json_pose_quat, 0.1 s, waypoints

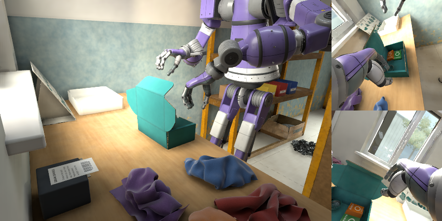R 409 -92 1014, 59 13 -80, 81 -1 59, 32, tips 15 23 124, 21 70 125, 4 71 125, -12 71 122. L 423 154 919, -8 -5 -100, -49 87 0, 29, tips 15 -25 124, 21 -69 125, 4 -69 125, -13 -69 122. Base. Camera 932 722 1155, -51 -79 -33, -84 54 2
{"right": {"position": [0.409, -0.092, 1.014], "rotation": [0.177, 0.660, 0.681, 0.264], "gripper": 0.032, "thumb": [0.015, 0.023, 0.124], "index": [0.021, 0.070, 0.125], "middle": [0.004, 0.071, 0.125], "ring": [-0.012, 0.071, 0.122]}, "left": {"position": [0.423, 0.154, 0.919], "rotation": [0.046, 0.256, -0.966, 0.012], "gripper": 0.029, "thumb": [0.015, -0.025, 0.124], "index": [0.021, -0.069, 0.125], "middle": [0.004, -0.069, 0.125], "ring": [-0.013, -0.069, 0.122]}, "base": [0.000, 0.000, 0.000]}

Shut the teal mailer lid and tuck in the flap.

{"right": {"position": [0.415, -0.108, 1.014], "rotation": [0.145, 0.674, 0.680, 0.249], "thumb": [0.015, 0.025, 0.124], "middle": [0.004, 0.069, 0.125], "ring": [-0.012, 0.070, 0.122]}, "left": {"position": [0.431, 0.157, 0.937], "rotation": [0.058, 0.322, -0.945, 0.019], "gripper": 0.030, "middle": [0.004, -0.070, 0.125], "ring": [-0.013, -0.068, 0.122]}}
